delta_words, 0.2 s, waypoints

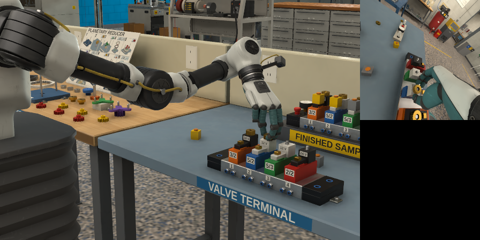R 224 399 1318, 0 100 0, 38 0 -93, 25, tips 16 27 124, 24 67 125, 6 67 126, -10 43 56, -22 42 51. Base. Camera 513, 0 26 96, 100 1 0

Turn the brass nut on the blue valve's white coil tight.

R right 0 ccw 17 open 2t500498500i500500500m500501500r500500501l501499500 B500500500
